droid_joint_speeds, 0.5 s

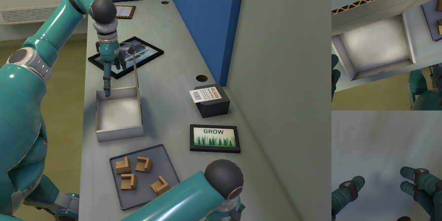R joints 115 35 -63 52 84 -90 -7, 685 -65 121, 11 12 -99, 66 73 16, 49, tips 0 -40 146, 12 27 147, -12 27 147. L joints -48 104 107 132 -59 101 -35, 298 323 231, 0 0 -100, 0 -100 0, 126, tips 0 75 145, 12 -74 147, -12 -74 147. Torso joints 353. Base. Camera 608 -386 787, -14 72 -69, 98 18 -1

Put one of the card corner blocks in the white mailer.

[0.01, -0.03, 0.00, -0.08, 0.00, -0.01, -0.03, 0.82, 0.000, 0.021, -0.002, 0.000, -0.012, -0.002, 0.000, -0.012, -0.002, 0.00, 0.00, 0.00, 0.00, 0.00, 0.00, 0.00, 0.00, 0.000, 0.000, 0.000, 0.000, 0.000, 0.000, 0.000, 0.000, 0.000, 0.000, 0.000, 0.000, 0.000]
